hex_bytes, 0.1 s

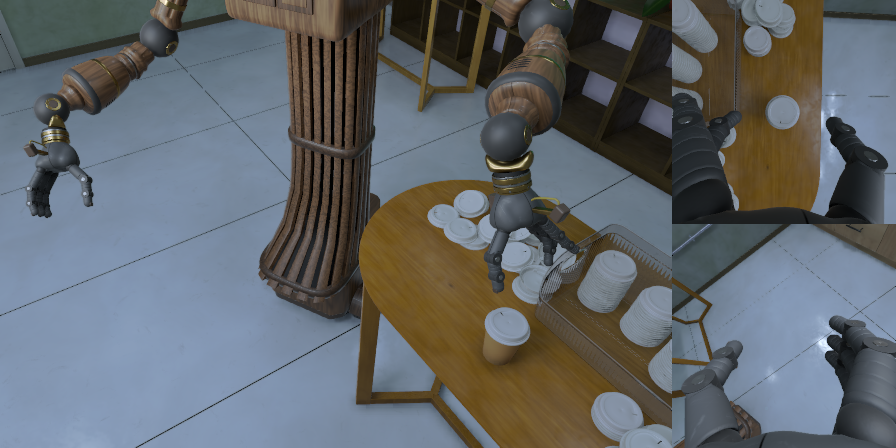R -631 796 907, 19 64 -75, -98 21 -6, 100, tips 0 -59 145, 23 58 147, 0 58 147, -23 58 147. L 326 658 587, 24 88 -41, -86 0 -50, 100, tips 0 60 145, 23 -98 133, 0 -58 147, -23 -98 133. Camera 898, 0 69 73, 100 -1 0

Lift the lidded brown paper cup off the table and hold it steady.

7908228608008008003568008008008008008008008008008008008007B87FF883800800800350800800800800800800800800800800800800
